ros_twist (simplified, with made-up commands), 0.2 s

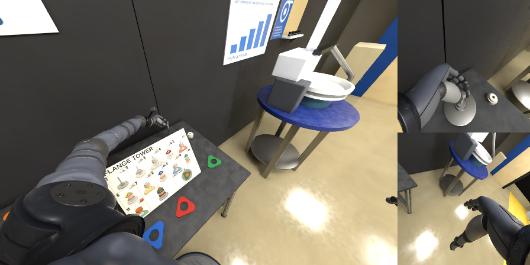R 423 -318 387, 0 0 -100, 100 0 0, 96, tips 15 -12 123, 21 106 124, 4 106 125, -13 107 122, -28 104 102. L 644 603 159, 53 -46 -71, -65 -76 0, 8, tips 15 -36 125, 21 -60 126, 4 -58 126, -12 -52 122, -28 -54 110. Base. Head 30 42. Camera 123 42 735, 64 37 -67, 50 -87 0

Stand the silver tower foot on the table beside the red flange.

right_twist: {linear: {x: 0.000, y: 0.000, z: 0.000}, angular: {x: 0.00, y: 0.00, z: 0.00}}
right_gripper: {position: 0.096}
right_thumb: {thumb_x: 0.000, thumb_y: 0.000, thumb_z: 0.000}
right_index: {index_x: 0.000, index_y: 0.000, index_z: 0.000}
right_middle: {middle_x: 0.000, middle_y: 0.000, middle_z: 0.000}
right_ring: {ring_x: 0.000, ring_y: 0.000, ring_z: 0.000}
right_little: {little_x: 0.000, little_y: 0.000, little_z: 0.000}
left_twist: {linear: {x: -0.001, y: -0.004, z: 0.000}, angular: {x: 0.00, y: 0.00, z: 0.00}}
left_gripper: {position: 0.000}
left_thumb: {thumb_x: 0.007, thumb_y: -0.036, thumb_z: -0.014}
left_index: {index_x: 0.005, index_y: 0.034, index_z: -0.009}
left_middle: {middle_x: 0.000, middle_y: -0.001, middle_z: -0.002}
left_ring: {ring_x: 0.000, ring_y: 0.000, ring_z: 0.000}
left_little: {little_x: -0.001, little_y: -0.008, little_z: 0.000}
cmd_vel: {linear: {x: 0.000, y: 0.000}, angular: {z: 0.00}}
head: {pan: 0.00, tilt: 0.00}
